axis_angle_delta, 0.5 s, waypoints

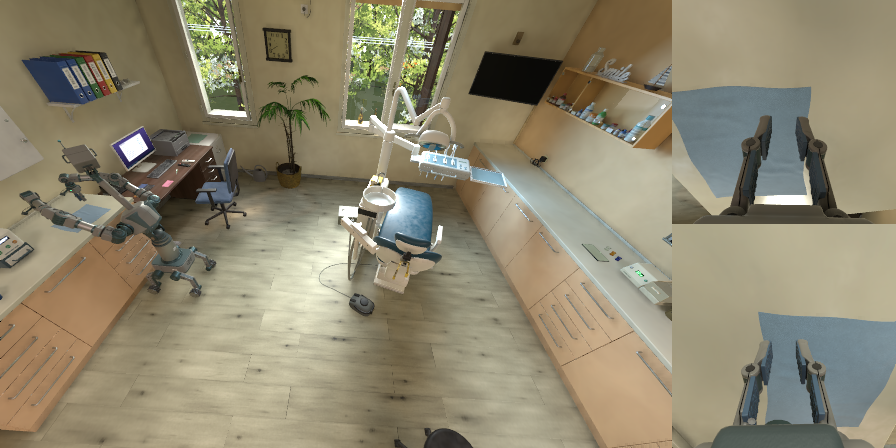R 639 -115 981, -1 0 -100, -100 6 1, 28. L 668 158 995, 1 0 -100, 97 -24 1, 28. Base. Camera -1644 1514 2419, 0 -74 -68, -100 -5 6

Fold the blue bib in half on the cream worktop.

right position: 1.8 0.5 -0.5; rotation: 0.00 -0.09 -1.00 5.3
left position: 1.4 0.4 -0.8; rotation: -0.01 0.00 1.00 4.3
base: 0.0 0.0 0.0
